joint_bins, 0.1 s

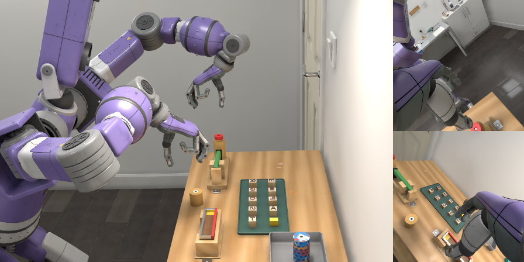R joints 142 47 -87 133 -103 80 -109, 439 -69 202, 0 0 -100, 95 32 0, 60, tips 15 9 125, 24 84 125, 6 84 125, -10 40 66. L joints -17 143 40 74 135 -115 -167, 474 318 209, 0 0 -100, 99 -13 0, 70, tips 15 -4 124, 24 -89 125, 6 -89 125, -10 -40 66. Torso joints 326. Base. Camera 614 -1277 796, -11 91 -39, 99 8 -8

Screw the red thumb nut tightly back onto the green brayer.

128 128 128 128 128 128 128 159 128 128 128 128 128 128 128 128 128 128 128 128 134 129 121 129 131 128 125 187 128 128 128 128 128 128 128 128 128 128 128 128 128 128 128 128
